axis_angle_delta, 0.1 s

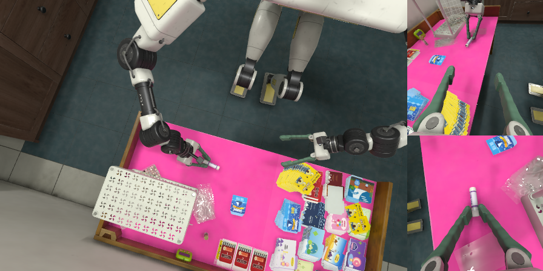R 632 -183 21, 8 57 -82, 99 -15 0, 17. L 506 121 130, 29 -76 -58, -95 -18 -24, 103. Camera 709 -170 1080, -18 -5 -98, -28 96 0

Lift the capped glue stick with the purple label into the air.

right position: 0.0 0.0 1.1; rotation: 0.15 0.61 -0.78 3.2; gripper: 0.1
left position: 0.2 -0.4 0.3; rotation: 0.28 -0.96 0.00 1.0; gripper: 6.3
